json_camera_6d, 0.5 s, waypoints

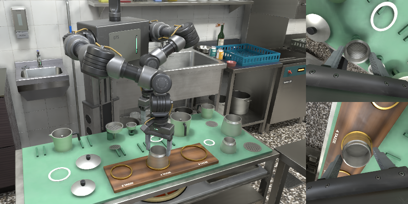R 21 191 1102, -2 91 41, -89 -21 40, 79. L -24 83 1380, -3 91 41, -60 31 -73, 66. Base. Camera 727, 3 -91 -41
{"right": {"position": [0.021, 0.191, 1.102], "rotation": [-0.453, 0.357, -0.817, -0.891, -0.207, 0.404], "gripper": 0.079}, "left": {"position": [-0.024, 0.083, 1.380], "rotation": [0.798, 0.266, -0.541, -0.602, 0.313, -0.735], "gripper": 0.066}, "base": [0.000, 0.000, 0.000]}

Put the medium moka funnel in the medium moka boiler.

{"right": {"position": [0.021, 0.191, 1.101], "rotation": [-0.451, 0.358, -0.818, -0.892, -0.206, 0.402], "gripper": 0.079}, "left": {"position": [-0.023, 0.062, 1.371], "rotation": [0.798, 0.265, -0.541, -0.602, 0.312, -0.735], "gripper": 0.060}, "base": [0.000, 0.000, -0.001]}
